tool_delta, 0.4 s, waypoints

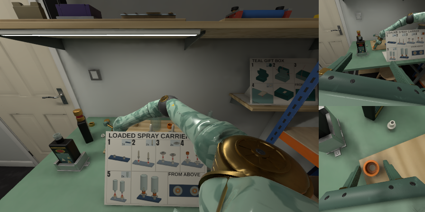R -306 538 468, -50 86 8, 18 2 98, 65. L -408 285 -77, 12 22 97, 95 25 -18, 110. Base. Head -54 29. Camera 572, 0 48 88, 100 0 0

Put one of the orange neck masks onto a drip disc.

R501500500500500500468 L500500500
